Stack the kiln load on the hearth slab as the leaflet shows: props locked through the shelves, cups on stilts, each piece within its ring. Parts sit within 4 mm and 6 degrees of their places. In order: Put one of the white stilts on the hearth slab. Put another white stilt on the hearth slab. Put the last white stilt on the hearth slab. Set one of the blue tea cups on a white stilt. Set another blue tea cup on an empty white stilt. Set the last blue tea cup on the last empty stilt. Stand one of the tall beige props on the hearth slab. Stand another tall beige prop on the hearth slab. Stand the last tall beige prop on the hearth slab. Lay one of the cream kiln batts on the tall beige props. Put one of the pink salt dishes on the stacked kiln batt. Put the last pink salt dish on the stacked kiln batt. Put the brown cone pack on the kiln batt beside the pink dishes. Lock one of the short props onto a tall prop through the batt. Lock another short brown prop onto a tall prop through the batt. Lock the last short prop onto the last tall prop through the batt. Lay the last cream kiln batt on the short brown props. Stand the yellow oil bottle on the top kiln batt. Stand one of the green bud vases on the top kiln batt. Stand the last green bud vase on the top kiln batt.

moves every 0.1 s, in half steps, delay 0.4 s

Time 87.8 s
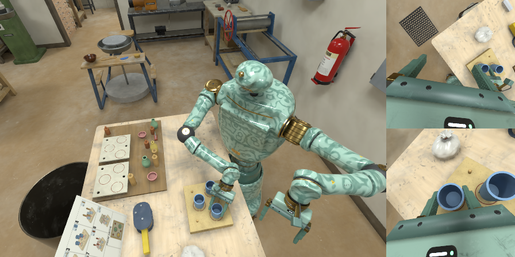C545 R520748350465574442415501552055e486689427 L568688310479594473422500563110e649651338

hold
hold
R501472502
R495444506502500499500
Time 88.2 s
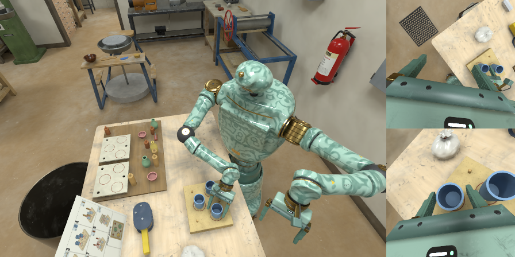C545 R520749350465574442415501552071e486689427 L568688310479594473422500563110e649651338

R477442528506500498500
R454452549509500495497e441460534
R439472566512500492500e430464550
R431490575516500491500
R427498578516500491500
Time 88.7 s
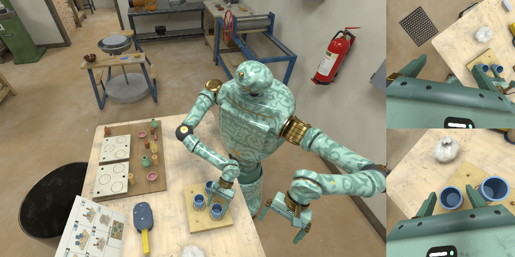C545 R518740353466575444415500552071e481684428 L568688310479594473422500563110e649651338

R427498578516500491495
R428500580516500491500
R428500580516502491497
R427500578516502491500
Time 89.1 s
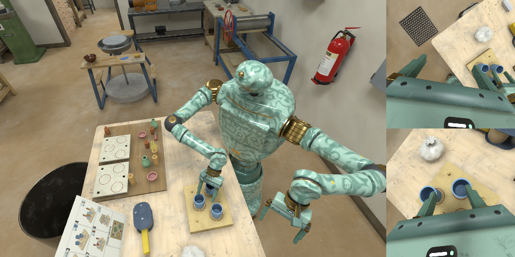C545 R503736368471582451414501552068e466678442 L568688310479594473422500563110e649651338

R427498578516500491497
R430498580516500491500
R430498580516500491500
R429498578516500491500
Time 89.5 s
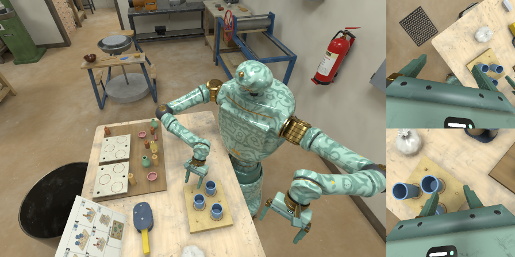C545 R490736383476588459415501552060e456676456 L568688310479594473422500563110e649651338

R429498578516500491500
R427498578516500491500
R428498580516500491500
R430498580516500491500
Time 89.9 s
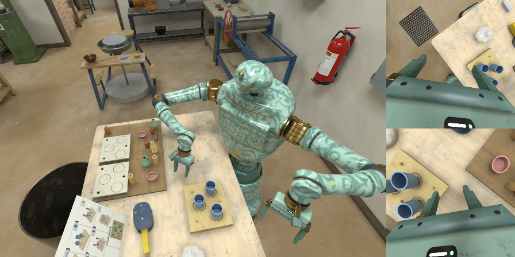C545 R474735400482594469414501552057e449673476 L568688310479594473422500563110e649651338

R429498578516502491500
R427498578516502491500
R429498578517500493500
R431500577515500493500
